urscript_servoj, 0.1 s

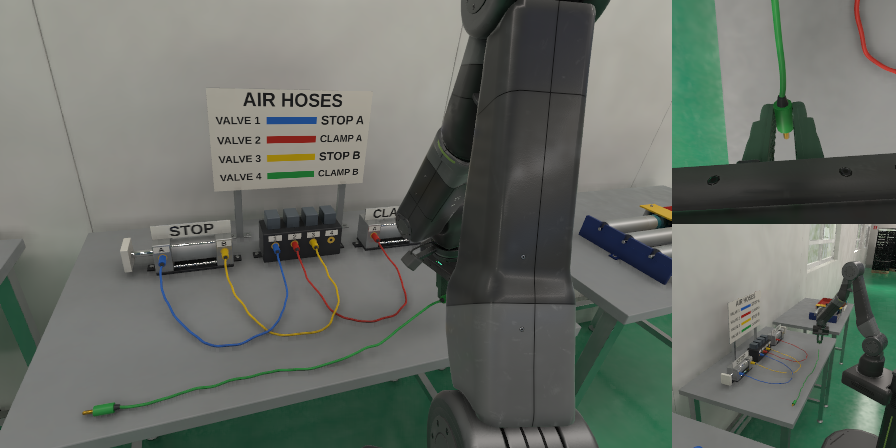R joints -13 33 113 -27 30 84, 477 -13 942, 17 -19 -97, 75 66 0, 14. Torso joints 498. Base. Camera -175 147 1423, 87 11 -47, 16 -98 7
servoj([-0.2299, 0.5684, 1.9731, -0.4634, 0.5184, 1.4708])
rq_move(221)
set_torso([0.498])
set_base([0.000, 0.000, 0.0000])

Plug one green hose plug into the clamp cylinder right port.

servoj([-0.2079, 0.5936, 1.8804, -0.4086, 0.5400, 1.2343])
rq_move(255)
set_base([0.000, 0.000, 0.0001])
